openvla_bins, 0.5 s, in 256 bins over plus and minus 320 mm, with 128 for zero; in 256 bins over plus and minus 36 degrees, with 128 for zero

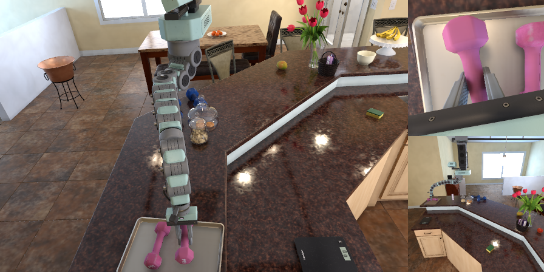R -72 401 1051, 7 91 40, -100 6 2, 28. Base. Camera 1008, -6 -81 -58

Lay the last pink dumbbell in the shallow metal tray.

132 139 135 129 153 146 3 128 128 128
